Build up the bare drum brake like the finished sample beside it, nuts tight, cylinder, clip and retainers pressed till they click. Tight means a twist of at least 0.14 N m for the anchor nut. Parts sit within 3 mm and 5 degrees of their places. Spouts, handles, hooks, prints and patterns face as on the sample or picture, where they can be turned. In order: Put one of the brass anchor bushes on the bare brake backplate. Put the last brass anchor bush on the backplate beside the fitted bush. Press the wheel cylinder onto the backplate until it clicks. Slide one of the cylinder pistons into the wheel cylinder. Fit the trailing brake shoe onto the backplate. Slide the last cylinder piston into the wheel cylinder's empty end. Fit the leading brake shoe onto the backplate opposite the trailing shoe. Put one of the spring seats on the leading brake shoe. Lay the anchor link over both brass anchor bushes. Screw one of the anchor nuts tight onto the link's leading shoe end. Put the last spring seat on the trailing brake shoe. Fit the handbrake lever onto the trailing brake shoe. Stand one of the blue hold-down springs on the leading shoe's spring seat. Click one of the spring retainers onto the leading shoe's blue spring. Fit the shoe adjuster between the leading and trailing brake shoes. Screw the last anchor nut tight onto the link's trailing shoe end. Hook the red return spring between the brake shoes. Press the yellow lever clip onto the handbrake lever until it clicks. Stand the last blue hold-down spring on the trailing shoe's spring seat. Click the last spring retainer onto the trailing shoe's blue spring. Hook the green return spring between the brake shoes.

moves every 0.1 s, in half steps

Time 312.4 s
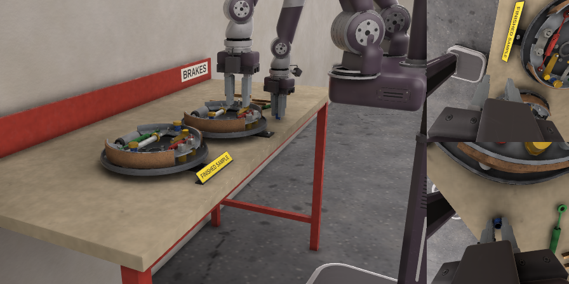C519 R554601614500600501426500567017e581478611 L514566517500600501410500543032e555452522

hold
hold
R502478500
R496454500500498500500
R472440495500494500500
R447436491500492500500
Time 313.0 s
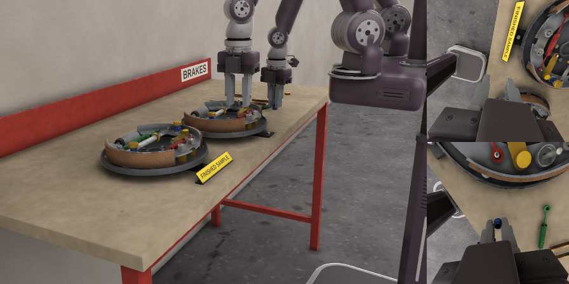C519 R550590614500600501424499565017e584473611 L515566517500600501410500543032e555452522

R423436487500490500500
R407442485498488500500
R403454485498486500500
R407466485500486502500
R431484489500490502500
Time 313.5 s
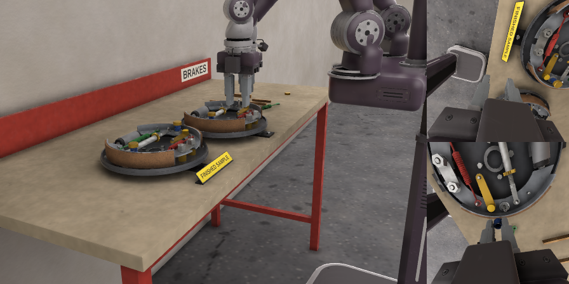C519 R524578610501600501417500556017e579475608 L514566517500600501410500543032e555452522

R458500494500494502500
R482504498
hold
hold
hold
hold
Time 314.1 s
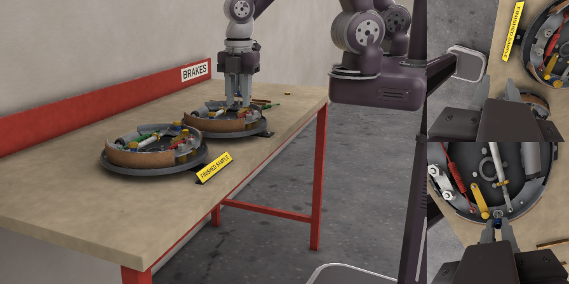C519 R520579610500600501416500554017e576478608 L514566517500600501410500543032e555451522

hold
R502500500
R502502502500498498500
R502502502
hold
R502500500
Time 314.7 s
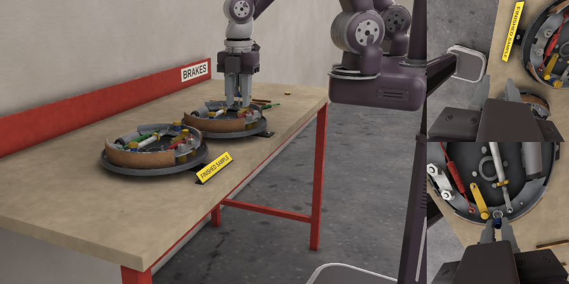C519 R520579610501600501416500554017e575479608 L514566517500600501410500543032e555451522

R502504500
R502508500
R502508502
R504508502
R504508500
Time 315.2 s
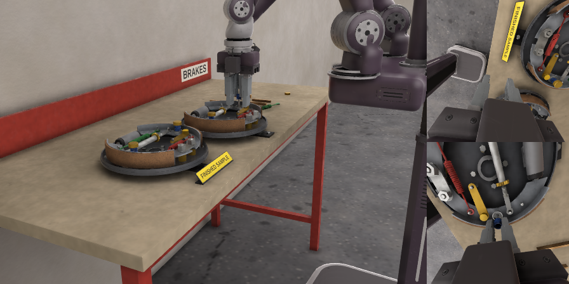C519 R520582610501600501416500554017e574480608 L514566517500600501410500543032e555451522

R504508500
R502508500
R502508500
R502508500
R504508500
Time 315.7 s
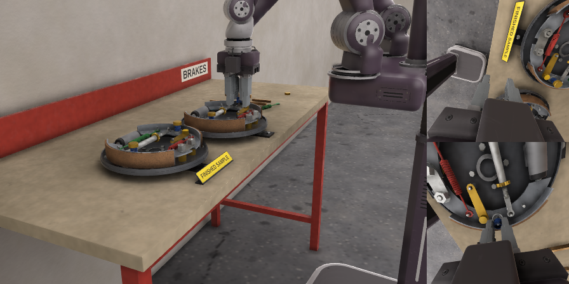C519 R520584610501600501416501554017e573482608 L514566517500600501410500543032e555451522

R504508500
R502508500
R502508500
R502508502
R502508502
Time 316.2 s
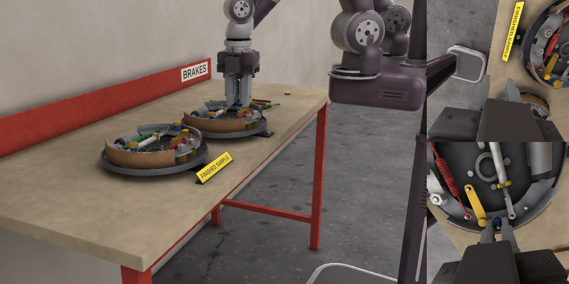C519 R520587610501600501416500554017e572484608 L514566517500600501410500543032e555451522

R502506500
hold
hold
hold
R502500500498500500510
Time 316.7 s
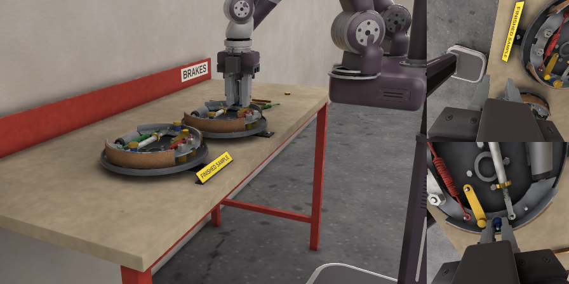C519 R520588610501600501416500554018e572484608 L514566517500600501410500543032e555452522

R502496500500500502505
R502476500500500502500
R507456507
R525460537
R542476570500498500518
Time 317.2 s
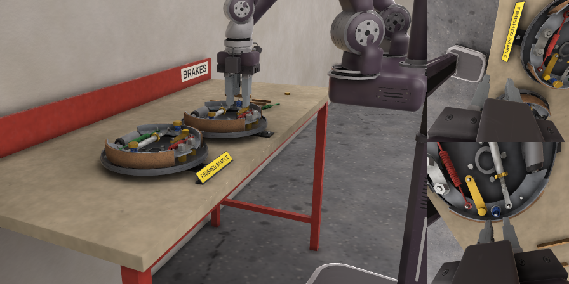C519 R523581615500600500416500554022e575479610 L514566517500600501410500543032e555451522

R551494593
R559506602500498498500
R560510604500496498500
R560512606
R560512606502498500500
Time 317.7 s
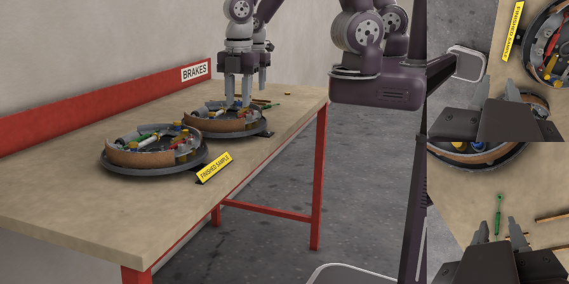C519 R537582640500600499414501552040e583474625 L514566517500600501410500543032e555452522

R562514606502498500500
R562514606502496500500
R562514606
R562512606502498500500
R562512606502498500500
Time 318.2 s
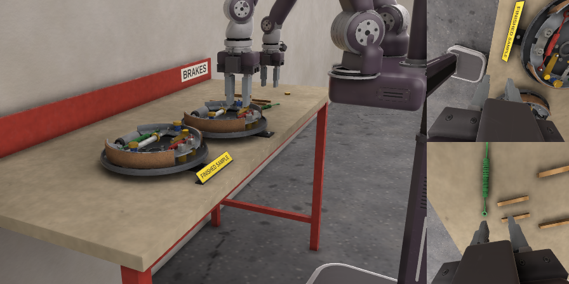C519 R556586672500600499413500549040e591476642 L514566517500600501410500543032e555452522

R562512606502498498500
R560510606502496498500
R560508606
R560508606502498500500
R559510600502498500500
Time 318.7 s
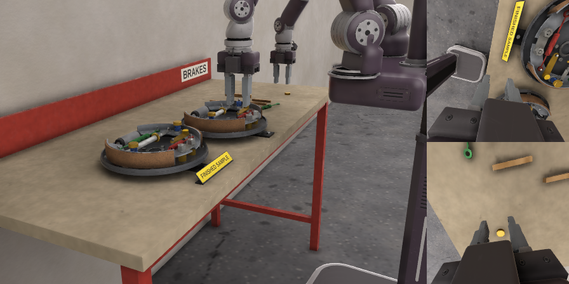C519 R570589698500600499412501547040e600482659 L514566517500600501410500543032e555452522

R553512593502498500500
R542512570502498500500
R526512545
R512506519
R506500505
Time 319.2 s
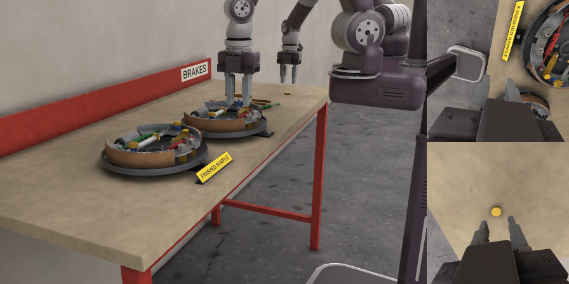C519 R580592714500600499411500546040e605489668 L515566517500600501410500543032e555452522

R502498500
hold
R500502498
R499518492
R499536486502500500500
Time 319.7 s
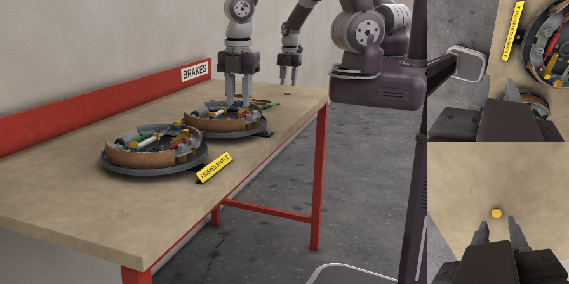C519 R580594713500600499411500546040e605490668 L515566517500600501410500543032e555452522

R499544488
R499542490
R499530494
R500520498502500500500
R502508500
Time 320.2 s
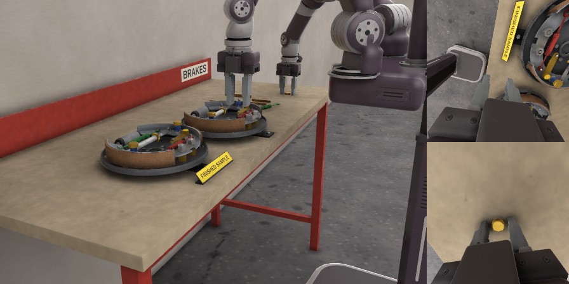C519 R579604711500600500411500546040e603496669 L515566517500600501410500543032e555451522

hold
R502502498
R502502498500500500460
hold
hold
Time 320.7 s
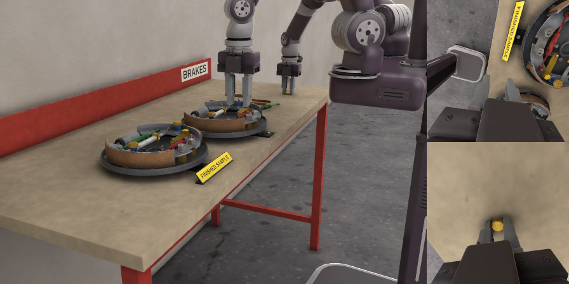C519 R580604711500600500411500546023e603496669 L515566517500600501410500543032e555452522

hold
hold
hold
R498480496
R495458487
R480452460
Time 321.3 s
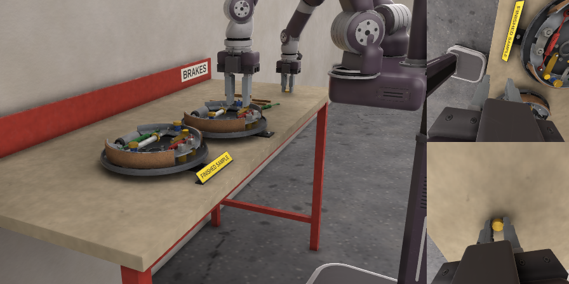C519 R579600710500600501411499546023e603492667 L514566518500600501410500543032e555452522

R463460428500502500500
R451472407
R445482398498502500500
R444486396498504500500
R444488396
